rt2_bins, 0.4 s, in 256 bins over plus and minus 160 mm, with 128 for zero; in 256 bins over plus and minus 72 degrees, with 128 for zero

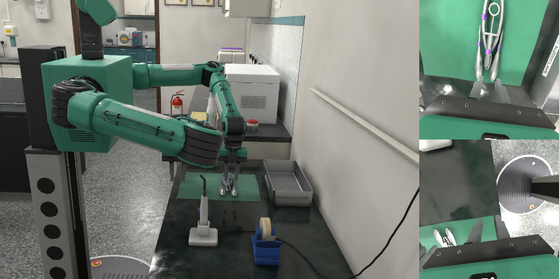R 348 -25 864, 0 -1 -100, -100 -1 0, 30. L 550 53 842, 0 0 -100, 100 -4 0, 28. Base. Camera 495 -1203 1421, -3 95 -32, 100 4 3

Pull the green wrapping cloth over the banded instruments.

0 128 130 128 128 128 128 184 58 178 140 128 128 130 190 128 128 128
